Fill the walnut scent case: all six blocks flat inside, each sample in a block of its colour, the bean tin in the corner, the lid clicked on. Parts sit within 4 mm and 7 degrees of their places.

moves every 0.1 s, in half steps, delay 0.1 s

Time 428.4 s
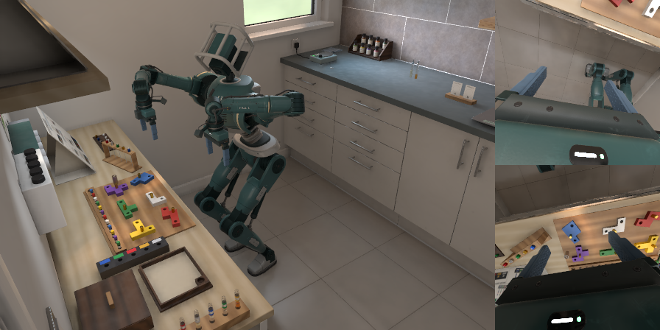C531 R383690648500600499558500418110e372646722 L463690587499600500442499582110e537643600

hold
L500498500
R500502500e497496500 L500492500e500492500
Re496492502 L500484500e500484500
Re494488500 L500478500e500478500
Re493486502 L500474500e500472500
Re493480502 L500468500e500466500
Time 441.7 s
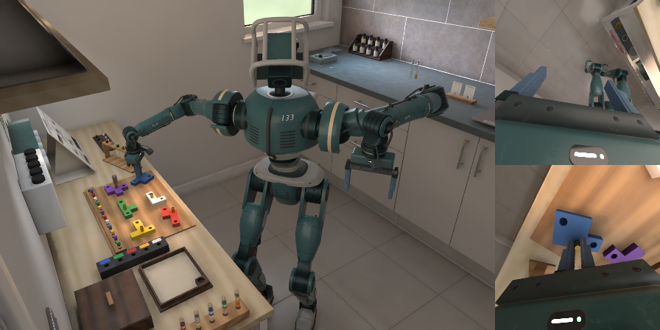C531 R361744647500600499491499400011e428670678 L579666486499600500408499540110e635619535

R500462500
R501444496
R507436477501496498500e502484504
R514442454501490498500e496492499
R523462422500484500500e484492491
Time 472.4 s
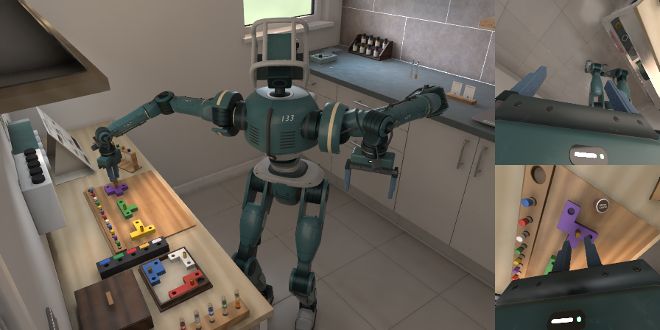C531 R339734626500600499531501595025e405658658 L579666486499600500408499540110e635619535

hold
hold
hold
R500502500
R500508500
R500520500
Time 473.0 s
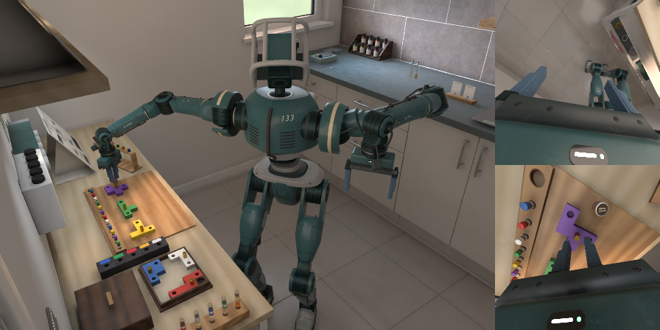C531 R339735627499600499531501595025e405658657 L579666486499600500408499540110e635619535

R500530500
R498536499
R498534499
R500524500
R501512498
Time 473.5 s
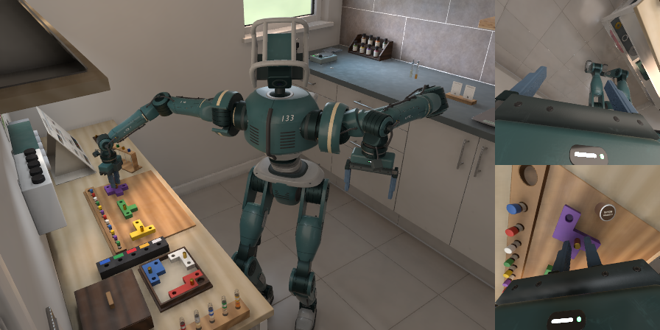C531 R339743627499600499531501595025e403658654 L579666486499600500408499540110e635619535

hold
hold
R500500500500500500474
hold
hold
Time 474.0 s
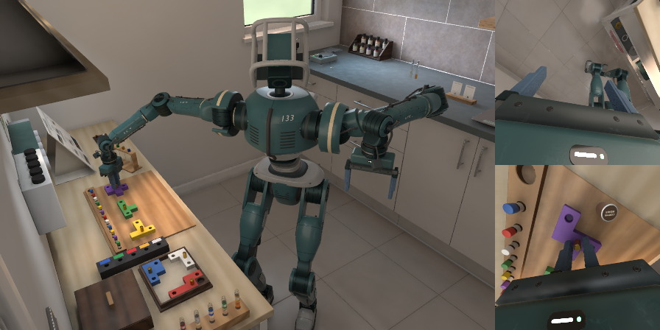C531 R339744627499600499531501595015e403658654 L579666486499600500408499540110e635619535

hold
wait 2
R500494500
R500486500
R500466500
R501448496500498500500
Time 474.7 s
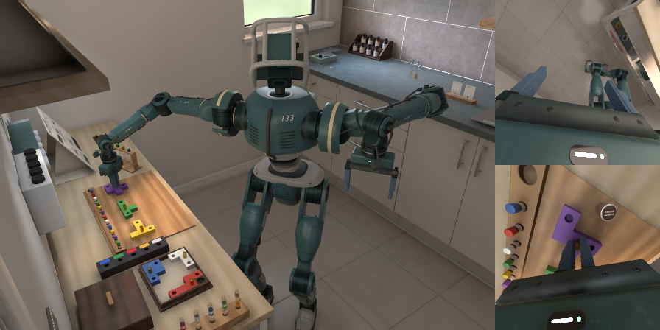C531 R339743627499600499531501595011e403658654 L579666486499600500408499540110e635619535

R510440482500494500500
R520442467500488500500e513504519
R537458442500480500500e509506514
R552476418500472500500e502500504
R563490403501466498500e494498489
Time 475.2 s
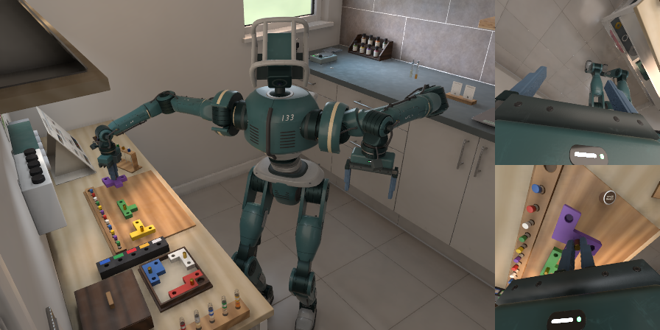C531 R343729620499600499522501598011e406658659 L579666486499600500408499540110e635619535

R567498399500464497500
R565498395498464499500
R568502397500464500500
R568500397500462500500
R568500397498462499500
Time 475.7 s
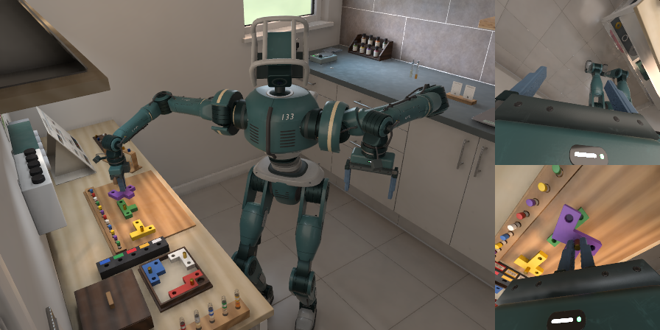C531 R361728593499600500489500599011e403656654 L579666486499600500408499540110e635618535

R565500398498464499500
R566498396498464499500
R566498396500464500500
R567500399500462500500
R565500398500462500500
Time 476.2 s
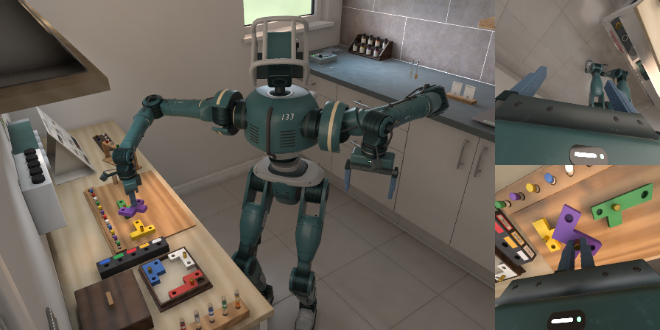C531 R379728565499600500456500590011e395654637 L579666486499600500408499540110e635618535

R566500396498464499500
R565500398498464499500e493490398 Le499500502
R565500398500464500500
R566496396499464502500
R568498397500464500500
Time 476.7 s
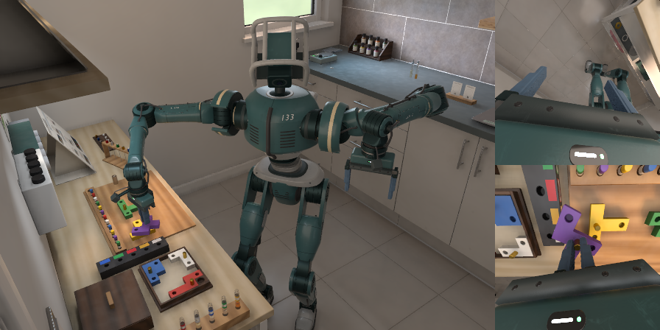C531 R397728537500600500428500569011e392652610 L579666486499600500408499540110e635618535

R565500398500462500500
R565502398500462500500
R559506405497466500500e539504404
R552516418497472500500e540506418
R536532444497480500500
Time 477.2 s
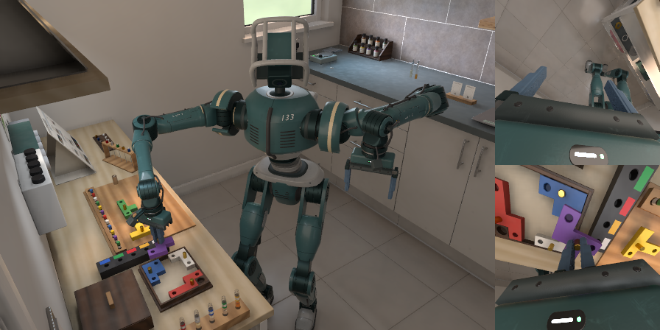C531 R413728512500600500410500544011e400653581 L579666486499600500408499540110e635618536

R520542467500488500500
R507534485
R503522497
R500510500
hold
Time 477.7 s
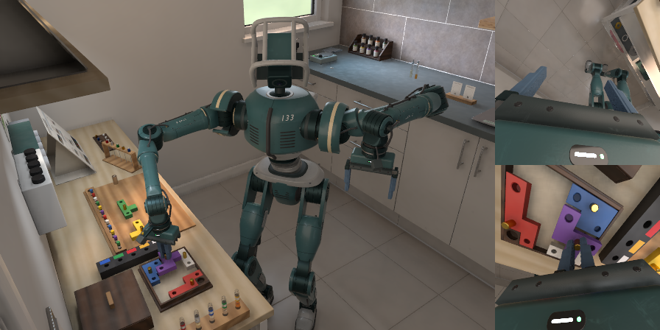C531 R420737501500600500405500532011e405658571 L579666486499600500408499540110e635618536

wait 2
R500500500
R501502498
R501504498
R501506498500498500500
R500508500
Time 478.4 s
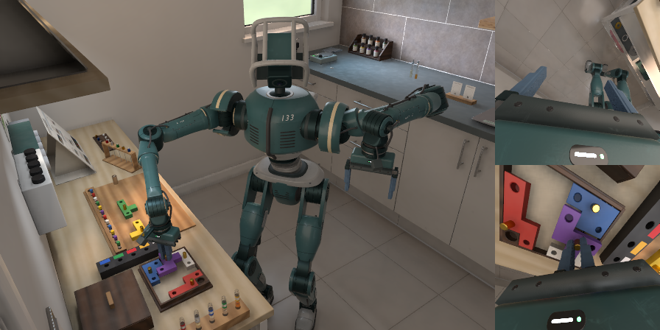C531 R420738501500600500405500532011e406658571 L579666486499600500408499540110e635618536

R500508500
R500508500
R500510500
R499510502
R499510502
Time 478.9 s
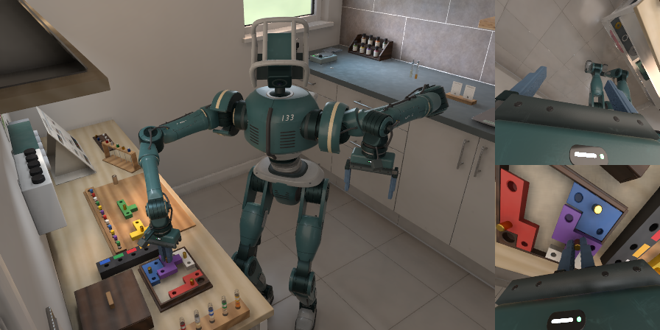C531 R420740501500600500405500531011e406659571 L579666486499600500408499540110e635618536

R498510499
R498510499
R500508500
R500506500
R500504500
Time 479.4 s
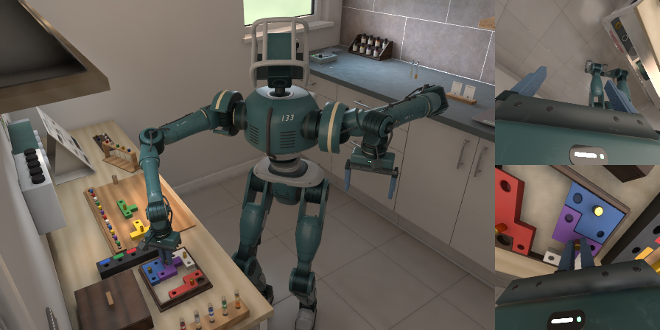C531 R420743501500600500405500531011e406661570 L579666486499600500408499540110e635618536

hold
hold
R500500500500500500510
R500500500500500500508
hold
